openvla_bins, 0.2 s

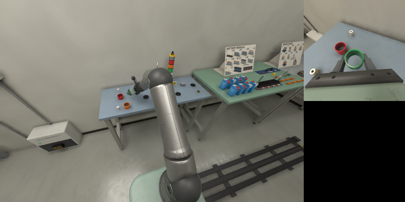R -193 -85 917, -60 13 79, 64 -53 56, 52. Base. Camera 1396, 0 -72 -69

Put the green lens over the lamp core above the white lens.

138 107 110 128 128 128 99 128 128 128
